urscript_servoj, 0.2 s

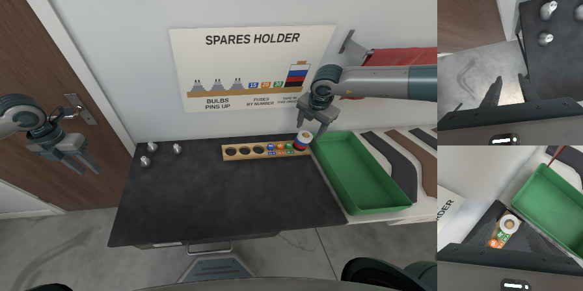R joints 104 56 -116 110 -104 80 -65, 599 -413 927, 16 -26 -95, -86 -51 0, 78. L joints 84 75 -91 120 86 -84 43, 475 429 913, 1 -1 -100, -4 -100 1, 46. Torso joints 702. Base. Head -4 50. Camera 131 -5 1423, 64 -4 -77, -7 -100 0
servoj([1.8189, 0.9806, -2.0320, 1.9213, -1.8231, 1.4044, -1.1411]) # right
rq_move(101) # right
servoj([1.4725, 1.3166, -1.5829, 2.1003, 1.4925, -1.4724, 0.7472]) # left
rq_move(164) # left
set_torso([0.702])
set_base([0.000, 0.000, 0.0000])
set_head([-0.0687, 0.8715])

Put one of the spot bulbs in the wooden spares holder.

servoj([1.8450, 1.0105, -2.0218, 1.9578, -1.8019, 1.4248, -1.1723]) # right
servoj([1.4643, 1.2519, -1.5720, 2.1241, 1.4531, -1.4535, 0.8469]) # left
set_base([0.000, 0.000, 0.0001])
